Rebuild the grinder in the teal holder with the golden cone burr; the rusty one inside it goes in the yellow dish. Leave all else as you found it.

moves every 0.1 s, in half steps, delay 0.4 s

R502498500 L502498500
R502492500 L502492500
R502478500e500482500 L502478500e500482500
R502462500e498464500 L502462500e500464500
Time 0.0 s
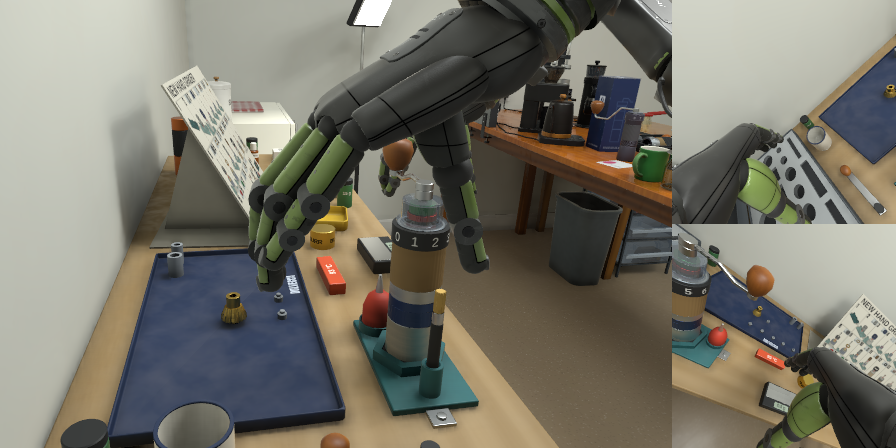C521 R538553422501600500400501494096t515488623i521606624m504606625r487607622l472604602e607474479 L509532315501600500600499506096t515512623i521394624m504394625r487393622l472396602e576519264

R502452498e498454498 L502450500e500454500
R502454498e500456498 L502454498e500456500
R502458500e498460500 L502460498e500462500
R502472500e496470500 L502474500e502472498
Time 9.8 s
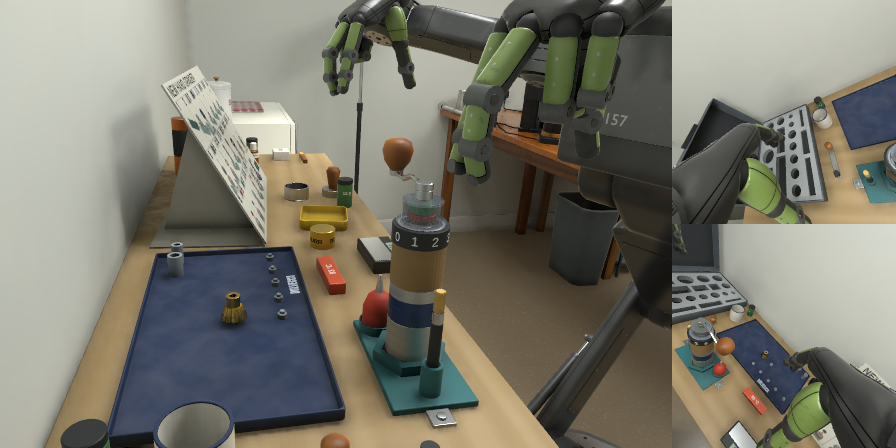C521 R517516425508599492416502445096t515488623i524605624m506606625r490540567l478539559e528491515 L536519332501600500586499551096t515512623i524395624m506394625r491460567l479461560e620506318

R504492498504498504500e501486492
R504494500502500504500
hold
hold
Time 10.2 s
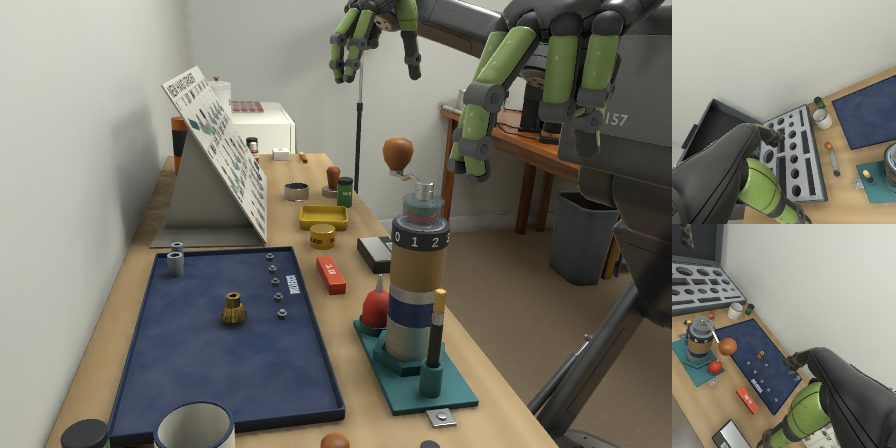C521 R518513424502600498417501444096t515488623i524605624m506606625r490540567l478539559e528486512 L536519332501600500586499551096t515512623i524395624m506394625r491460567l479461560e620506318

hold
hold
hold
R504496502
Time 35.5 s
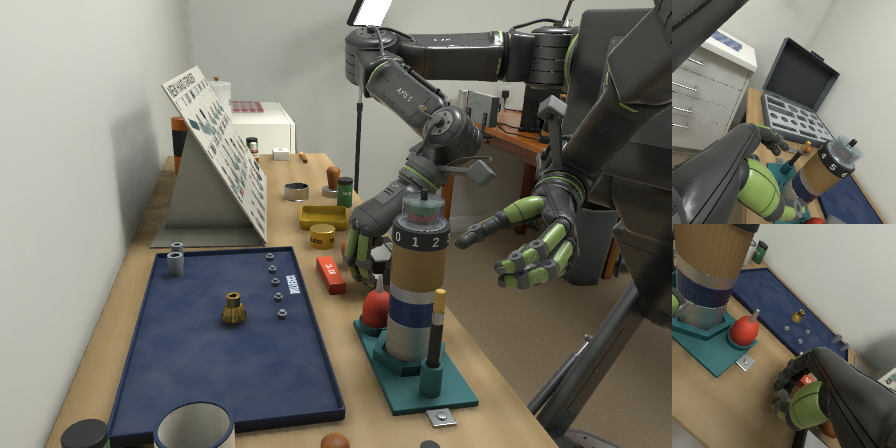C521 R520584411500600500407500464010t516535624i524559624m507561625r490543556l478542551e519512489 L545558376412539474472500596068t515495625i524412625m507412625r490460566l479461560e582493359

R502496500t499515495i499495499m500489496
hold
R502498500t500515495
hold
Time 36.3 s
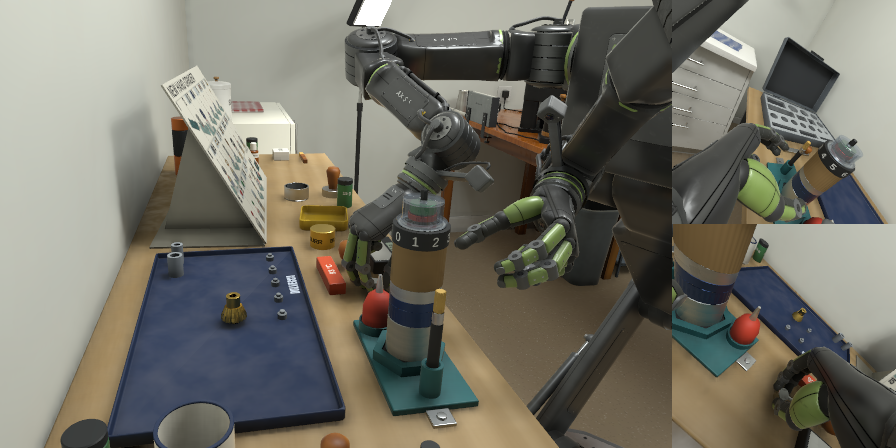C521 R520585411500600500407500464009t516536624i524558625m506561625r490543556l478542551e519512489 L545558376412539474472500596068t515495625i524412625m507412625r490460566l479461560e582493359

Rt500498500i500502500m500502500
Rt500497500i500504500m500504500
Rt500492500i500508500m500507500r500499501l500499501
Rt500480500i500519500m500518499r500499502
Rt500483500m500514499r500498506l500499504
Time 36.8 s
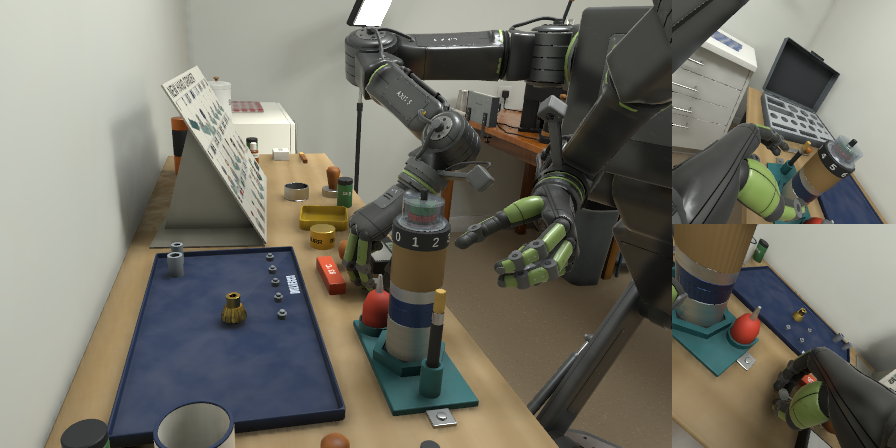C521 R520585411500600500407500464012t516534624i524559625m506563626r490543556l478542551e519512489 L545558376412539474472500596068t515495625i524412625m507412625r490460566l479461560e582493359

Ri500510500m500508500r500499504l501497505
Rr500499507l501499506
hold
R502496500r500499503l500500503
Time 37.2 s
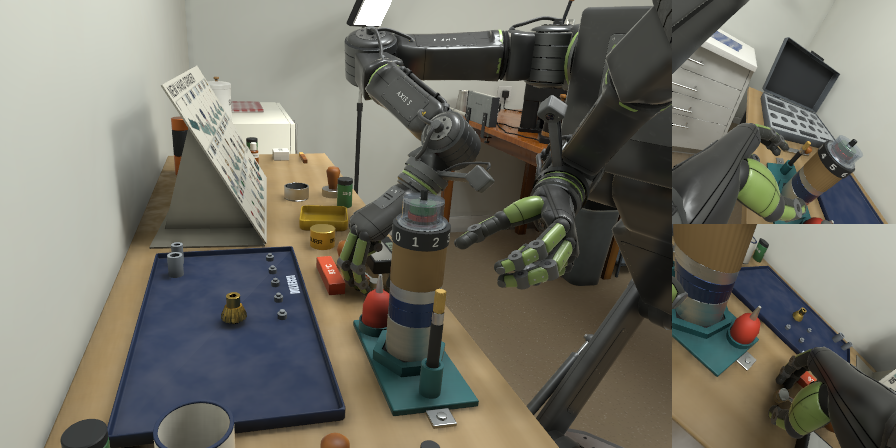C521 R520585411500600500407500464045t515518624i524576625m506578625r490542559l478541552e519512489 L545558376412539474472500596068t515495625i524412625m507412625r490460566l479461560e582493359

R502490500r500500501
R504480500
R504464500
R502448500e501468508 Le500498500
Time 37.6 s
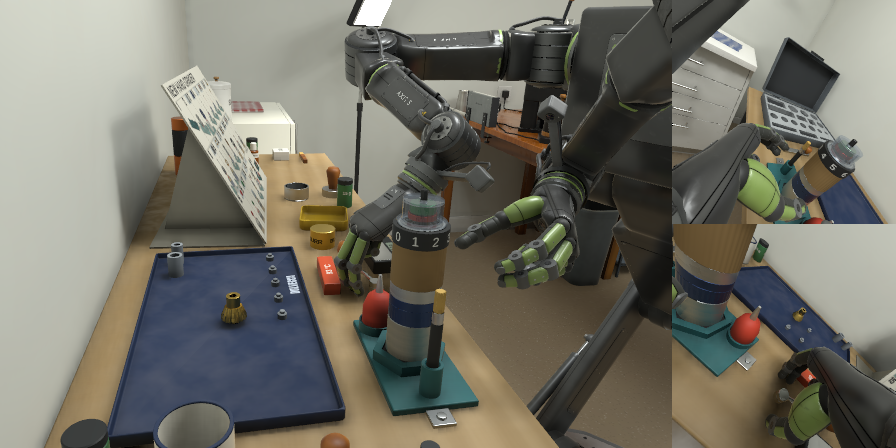C521 R520585411500600500407500464050t515514624i524579625m506580625r490540565l479539559e519512489 L545558376412539474472500596068t515495625i524412625m507412625r490460566l479461560e582493359

R502430500500498500500e503458508
R503414494500494500500e503452512
R506404483500482500500e505448514
R507398469500468500500
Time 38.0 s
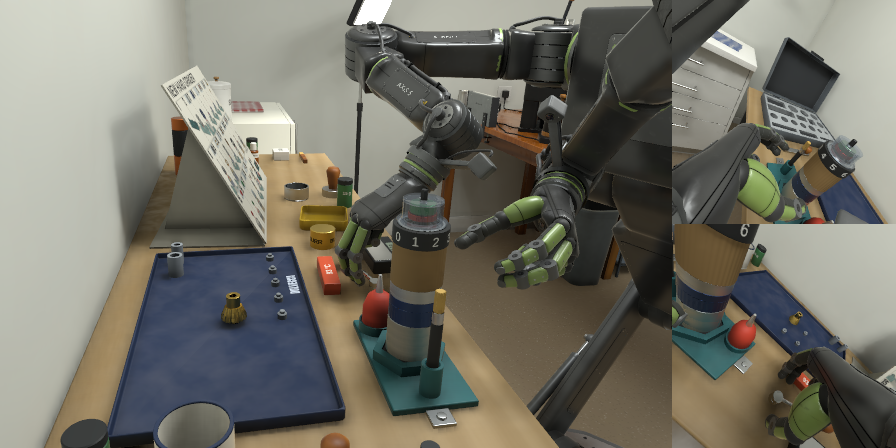C521 R520578411500600500407500464050t515514624i524579625m506580625r490540566l478539559e519508490 L545558376412539474472500596068t515495625i524412625m507412625r490460566l479461560e582493359

R509404453502452500500
R510408443502440500500 L500500498
R512410439500436500500 L494502497e501510494
R512410437500436500500 L485508495e501518490
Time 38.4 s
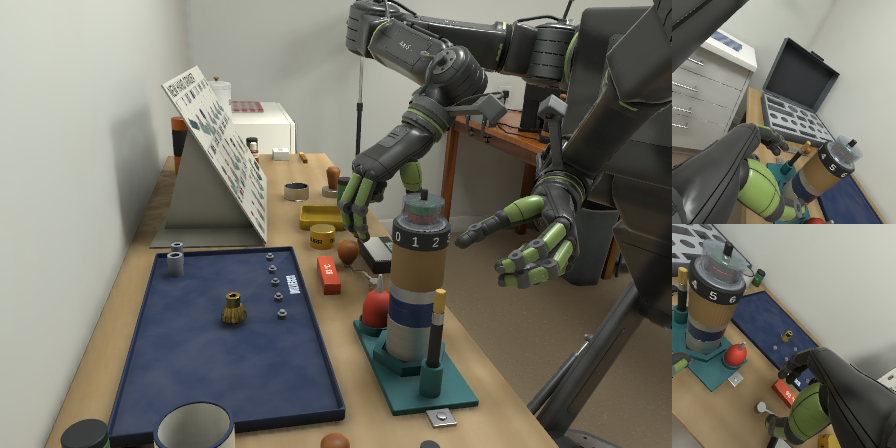C521 R521558408500600500412500452050t515514624i524579625m506580625r490540566l478539559e520497492 L546558376412539474472500596068t515495625i524412625m507412625r490460566l479461560e582493359

R514416432500436500500 L477514492e502526482
R515430422500438500500 L471520489e502532482
R517458408500446502500 L462524486e504536480
R519488408500452502500 L458526486e504542482
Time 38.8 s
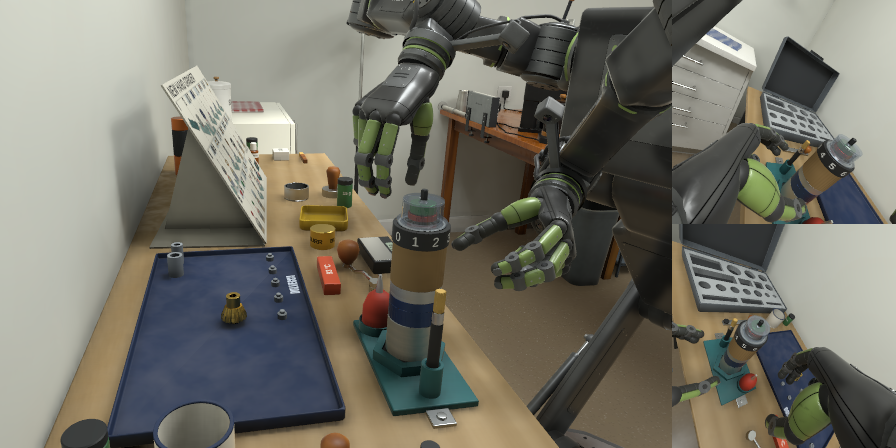C521 R523536393500600500448500415050t515514624i524579625m506580625r490540566l478539559e521490490 L543559375412539474472500596068t515495625i524412625m507412625r490460566l479461560e582495358

R517524424500454500500 L458526486e503536488
R511546449498458500500 L463524488e500524498
R506554477498468500500 L469520491e500518498
R504542496498478500500 L478512496e501524494
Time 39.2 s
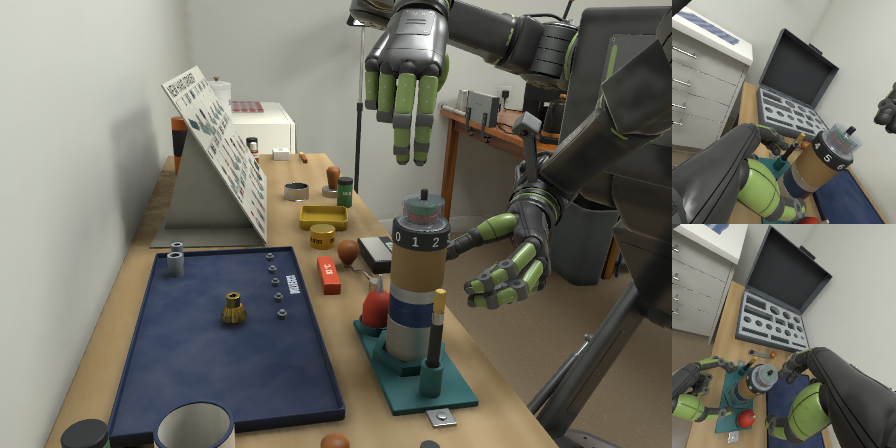C521 R526530374500600500485500401050t515514624i524579625m506580625r490540566l478539559e522488475 L534565372412539474472500596068t515495625i524412625m507412625r490460566l479461560e583503354

R502526502500488502500 L488506497e505522491
R502516502500494502500 L496504496e503514494
Le503506494
hold
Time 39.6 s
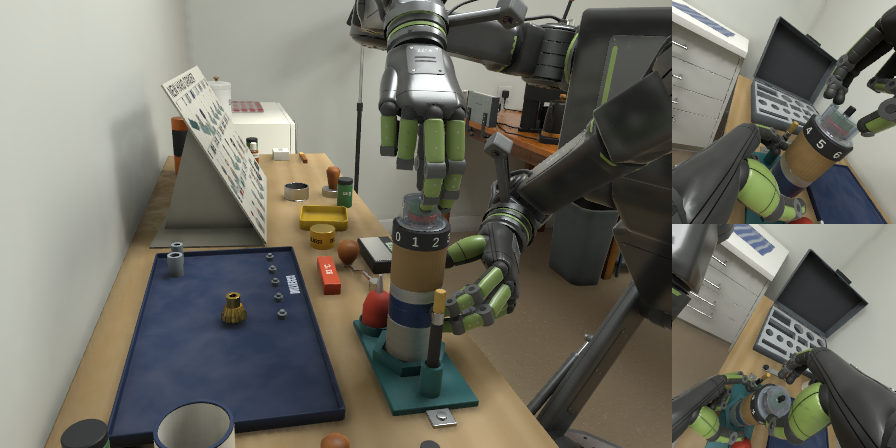C521 R527539369501600499505499400050t515514624i524579625m506580625r490540566l478539559e521497468 L528569371412539474472500596068t515495625i524412625m507412625r490460566l479461560e583508353

R502498502500500500500 L502498500
hold
Rt500510501i500491501m500490500
R500496502t500504500i500499500m500498499
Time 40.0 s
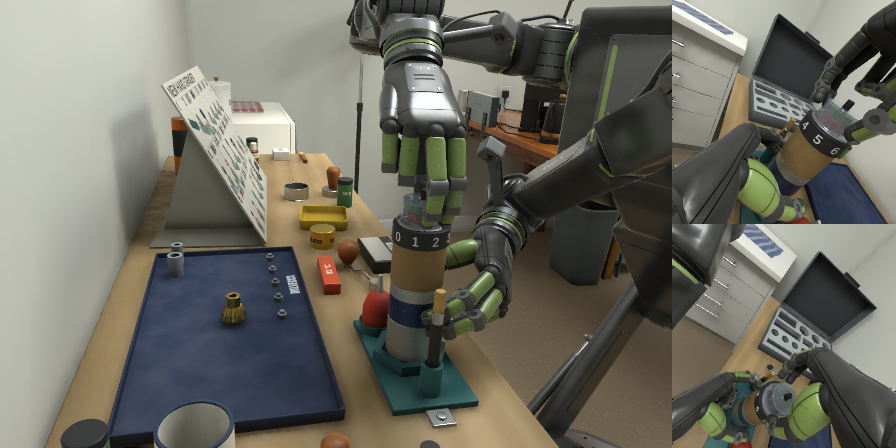C521 R527541369500600499508499400050t515514624i524579625m506580625r490540566l478539559e521498469 L527569370412539474472500596068t515495625i524412625m507412625r490460566l479461560e584510352

R498494502i500498500m500498500
Rt500501500i500498500m500498500
R502494502t500506500i499494500m500495500r500500499l501500499
R502488502t500501500i500497500m500498500r500500501l501500500
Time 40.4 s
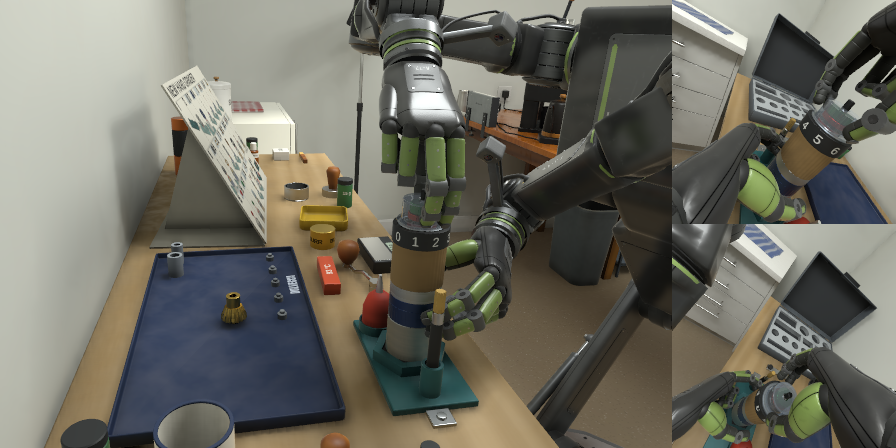C521 R527541370500600500508500400040t516520625i524574626m506575625r490540566l478539559e521498469 L527569370412539474472500596068t515495625i524412625m507412625r490460566l479461560e584510352

R502476500t500501500r500500501
R504460500t500505499i500498499m500496499r500500499
R499446506t500510498i499495499m500494498r500500497l500500497
R484436518500502500500t500511498i499495499
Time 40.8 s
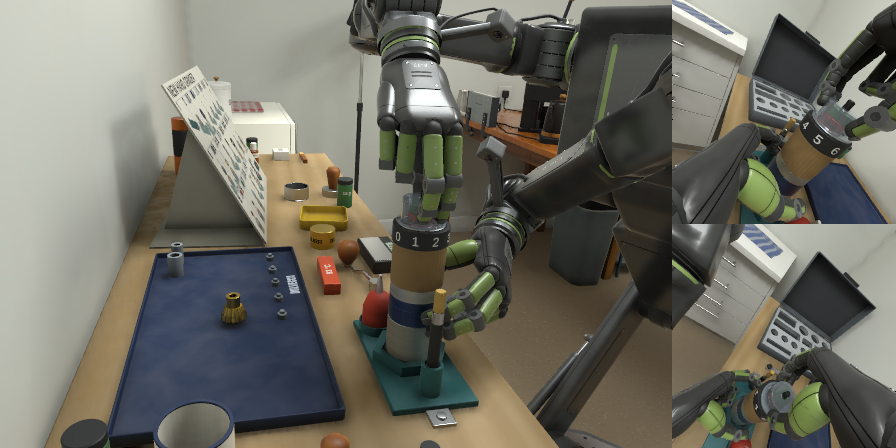C521 R526540370500600500508500400038t516520624i524572626m506574626r490540566l479539559e521498469 L527569370412539474472500596068t515495625i524412625m507412625r490460566l479461560e584510352

R461442534500506500500t500511498i499495499m500494498r500500497l501500497
R437470552500510500500t500507499i500497500m500495499r500500497l501501497e496492543
R422502564500512500500e493506555
R418526566500512500500t500508499m500496499r500500497l500500498
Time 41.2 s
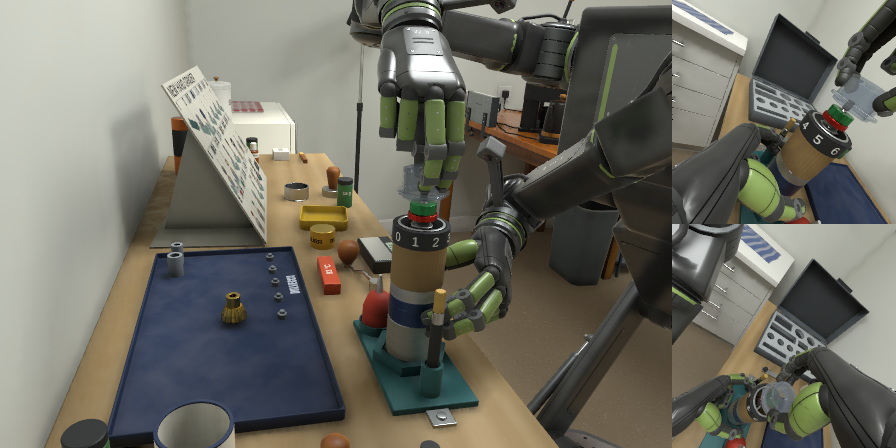C521 R524528372500600499507499400036t515521624i524571625m506573625r490540563l479539557e521494470 L527569370412539474472500596068t515495625i524412625m507412625r490460566l479461560e584510352

R424538564502512500500l500500498
R426546562502512500500r499501497
R428550561500512500500
R426550562500512500500e500528542
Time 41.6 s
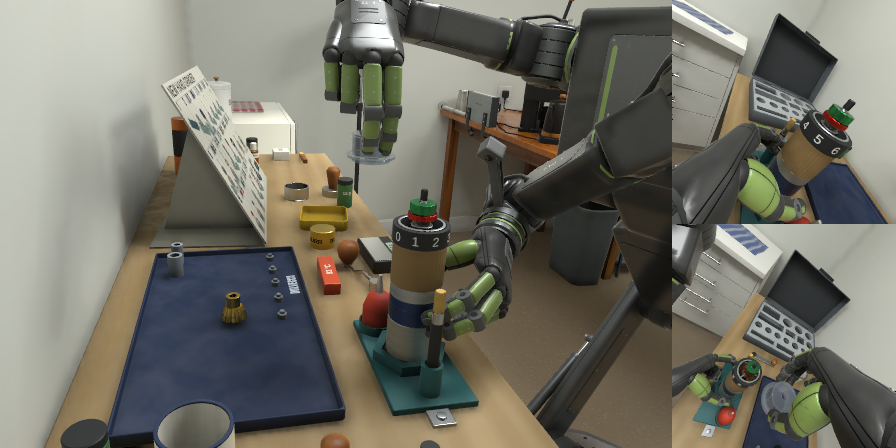C521 R507530386500600499498499400036t515521624i524571626m506573625r491540560l479540554e520495481 L527569370412539474472500596068t515495625i524412625m507412625r490460566l479461560e584510352

R425550560500510502500r500501499l500501499e501524534
R427548559500510502500e501524526
R429550559500512500500
R427550559500512500500r500501499l500501500
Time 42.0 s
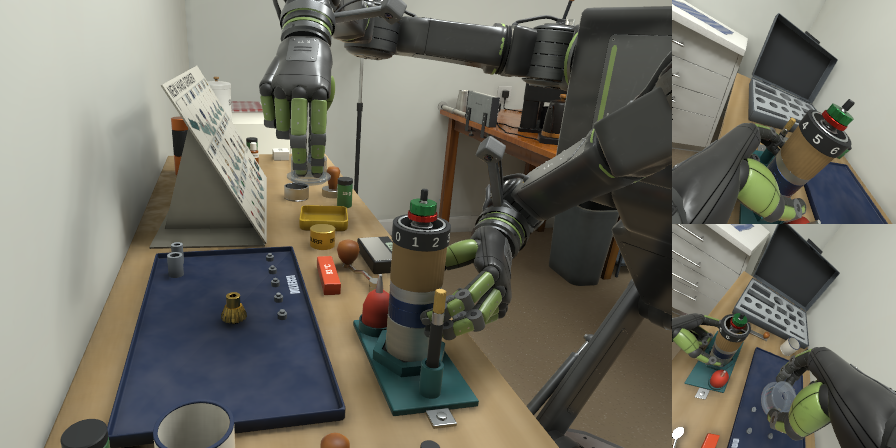C521 R492540397501600499490500400036t515521624i524571626m506573625r490541558l479540552e519502491 L527569370412539474472500596068t515495625i524412625m507412625r490460566l479461560e584510352

R435560555502510500500 L502498500
R452576541500508502500
R472588523500504502500
R489588509e504536496
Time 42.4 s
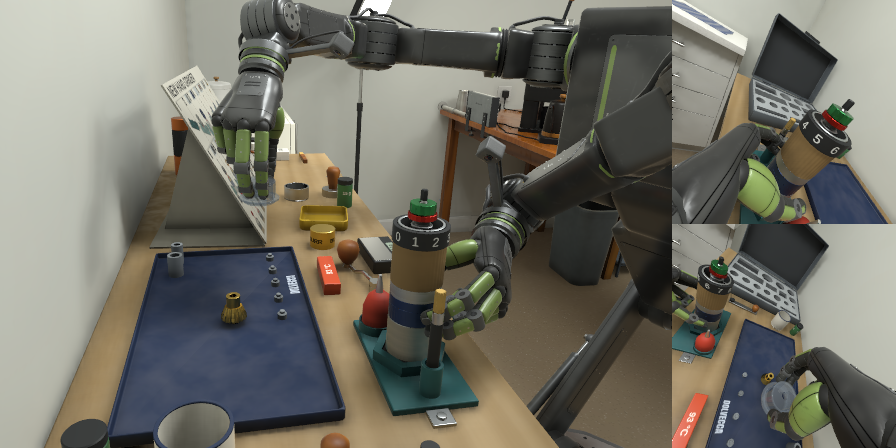C521 R476551410501600499482499402036t515521624i524571626m506573625r490542557l478541551e520507497 L527569370412539474472500596068t515495625i524412625m507412625r490460566l479461560e584510352

R500578500
R504562500
R504546500
R504526498
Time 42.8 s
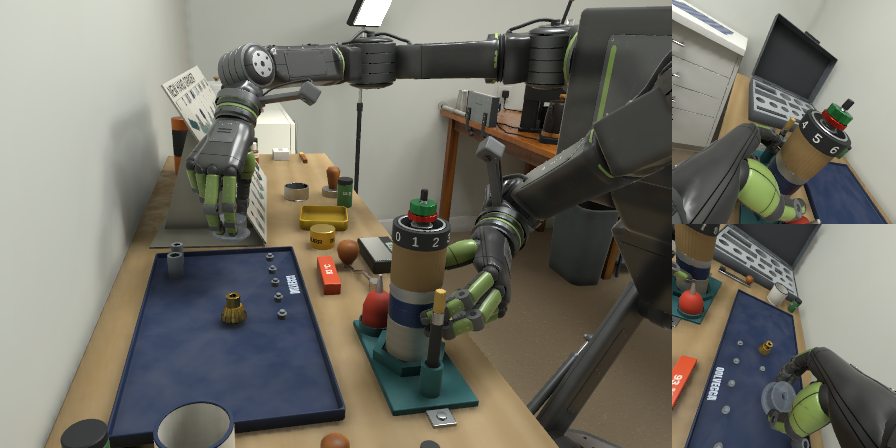C521 R468569417500600500479500402036t515521624i524571626m506573625r490542557l478542551e520516497 L527570370412539474472500596068t515495625i524412625m507412625r490460566l479461560e584510352

R504512498
hold
hold
R502500500t501507499 Lt500497500i500504500m500504500
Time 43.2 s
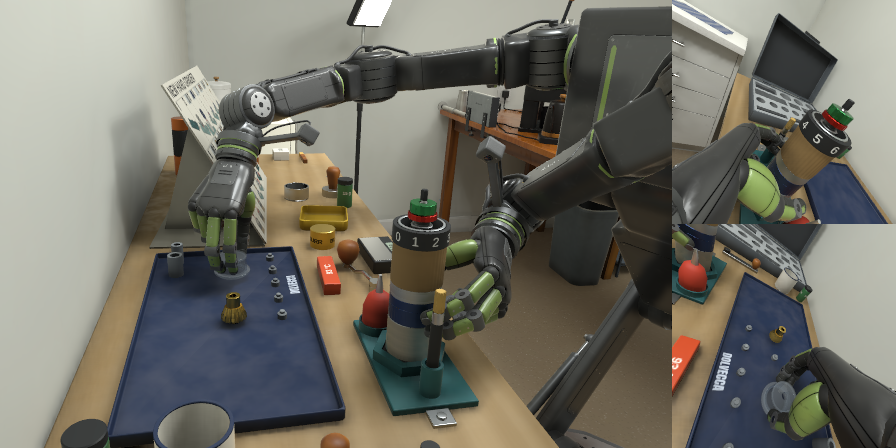C521 R468581417500600500479500402036t515521624i524571626m506573625r490542557l478542551e521521496 L527570370412539474472500596068t515495625i524412625m507412625r490460566l479461560e584510352

Rt500503500i500499500m500498500 L500500498t500489500i500512500m500512500
Rt500499500i500501500m500501500 Lt500489500i500512500m500512500
Rt500497500i500503500m500503500 Lt500489500i500505500m500505500
R504494500t500496500i500505500m500504500 Lt500499500i500501500m500500499
R502484500 Lt501488498i499506499m499506498r500499498l500499498
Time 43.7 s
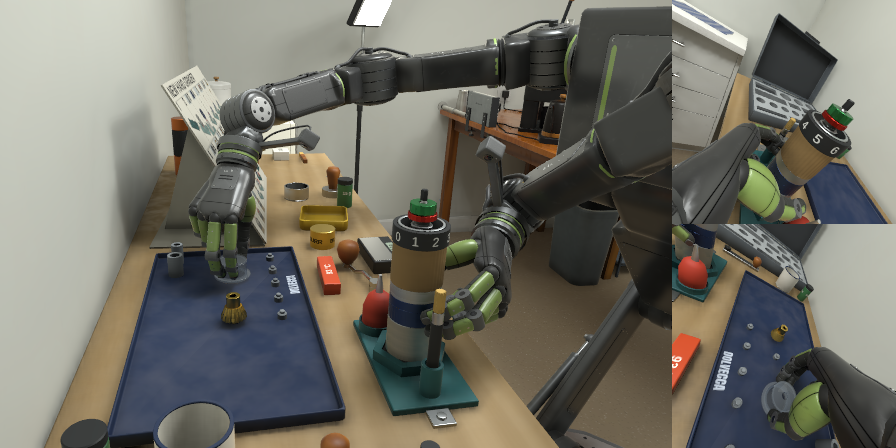C521 R468581416500600500479500402037t515521624i524571626m506573625r490542557l478542551e521521495 L527570370412539474472500596059t515491625i524417625m507417625r490460566l479461560e584510352

R502468500i500503500m500501500r500499504l500499503 Lt501477495i499513498m499513497r500500497l501500497
R504452500500502500500 Lt502473494i499515498m499515497r500500497l501499497
R508434497500504500500r500497504l501497504 L504500500t502470493i499519497m500518496r500500497l501499497
R515422490500510500500r500499505l501498503e499460510 L504502500i498519497m500518496r500500497
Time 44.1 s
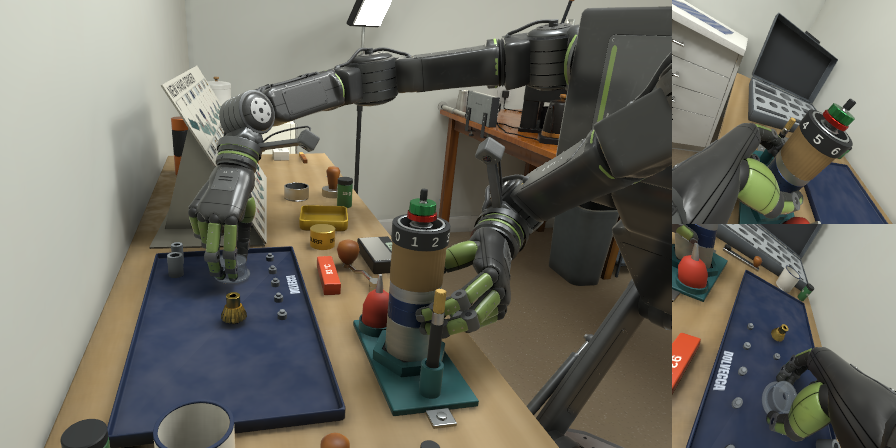C521 R468580417500600500479500402045t515517625i524576626m506577625r490542557l478542551e521521496 L526570370412539474472500596050t515485625i524420625m506420625r490460565l478461559e584510352

R532420477500526500500l501499503e499450514 Lt502470492r500500497l500500498
R548422461500544500500r500501503e499446510 Lt501469492i498517497r500500497l500500498
R562434452500554500500r500500502l500500502e500444498
R565440447500558500500 Lr500499498l500499498
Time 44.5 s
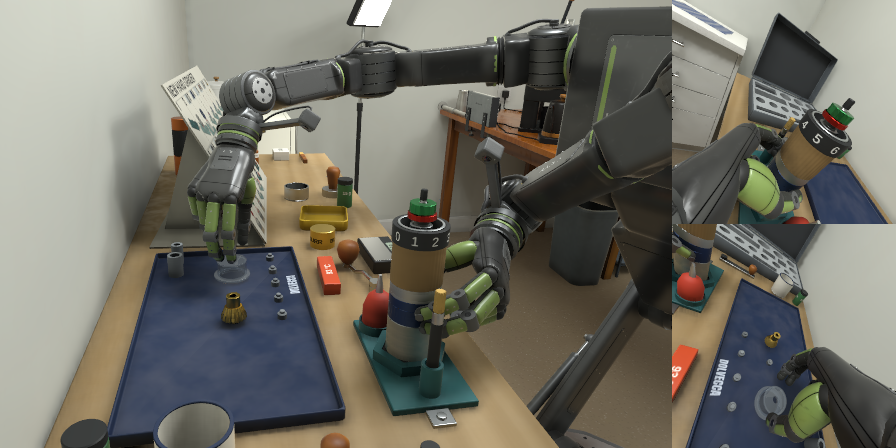C521 R469570416500600500476500403046t515516625i524577626m506577625r490540561l479539555e520515498 L526570370412539474472500596047t516484624i524422625m507422625r490460561l479460556e584510352

R569444447500560500500l500500501
R569440445498564500500
R569442443498566500500 Lr500499499l500499499
R571440443498566500500
